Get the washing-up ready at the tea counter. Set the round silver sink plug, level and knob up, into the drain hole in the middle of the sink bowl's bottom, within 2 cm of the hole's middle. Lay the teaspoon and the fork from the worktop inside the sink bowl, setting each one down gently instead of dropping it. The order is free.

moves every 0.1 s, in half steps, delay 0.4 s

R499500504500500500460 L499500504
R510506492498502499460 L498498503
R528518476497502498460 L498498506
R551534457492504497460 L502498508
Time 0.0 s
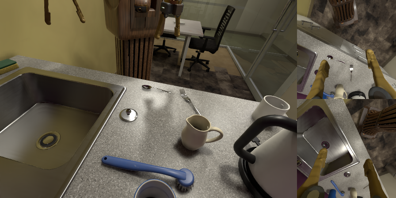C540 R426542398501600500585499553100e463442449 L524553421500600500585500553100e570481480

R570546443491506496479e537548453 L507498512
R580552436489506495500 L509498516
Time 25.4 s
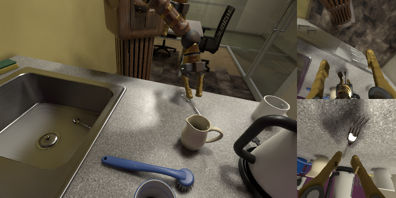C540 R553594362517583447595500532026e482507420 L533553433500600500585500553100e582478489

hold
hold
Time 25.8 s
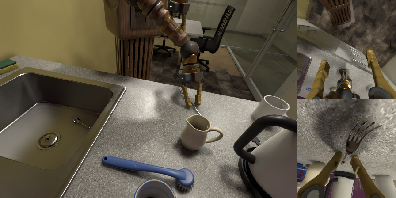C540 R553600360518583447595500532025e484512421 L533553433500600500585500553100e582478489

R493498510499500502490
R490496510499500502483
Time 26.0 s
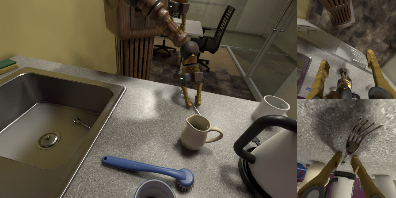C540 R553600360518583447595500532026e484512421 L533553433500600500585500553100e582478489

hold
hold
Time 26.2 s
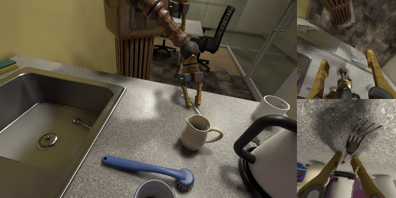C540 R553600360518583447595500533024e484512421 L533553433500600500585500553100e582478489

R490490510
R488472511498498499500
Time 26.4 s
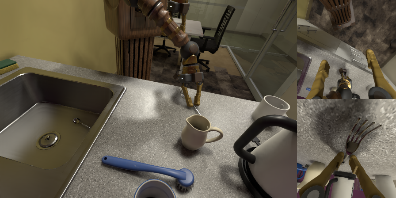C540 R554600360518583447595500532015e484513421 L533553433500600500585500553100e582478489

R483448508
R481428507e482476488
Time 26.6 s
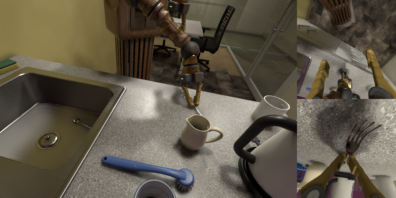C540 R554601360518583447595500532006e484513421 L533553433500600500585500553100e582478489

R478424507e484482484
R484446509
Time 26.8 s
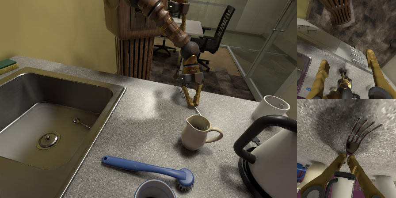C540 R553601360517583447595501532006e483512421 L533553433500600500585500553100e582478489

R490470508
hold
